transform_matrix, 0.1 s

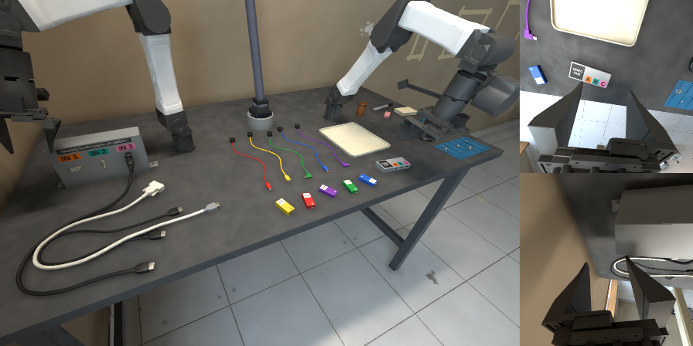R 153 -630 134, 32 -22 -92, -7 96 -25, 62. L 396 295 101, -13 0 -99, 0 100 0, 75. Camera 772 -369 437, -70 34 -62, 42 91 3
right matrix: -0.946 -0.074 0.316 0.153 -0.149 0.964 -0.220 -0.630 -0.289 -0.255 -0.923 0.134; gripper: 0.062
left matrix: -0.992 0.003 -0.127 0.396 0.002 1.000 0.004 0.295 0.127 0.004 -0.992 0.101; gripper: 0.075

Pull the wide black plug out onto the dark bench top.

right matrix: -0.963 -0.074 0.258 0.154 -0.129 0.971 -0.203 -0.620 -0.236 -0.229 -0.945 0.141; gripper: 0.041
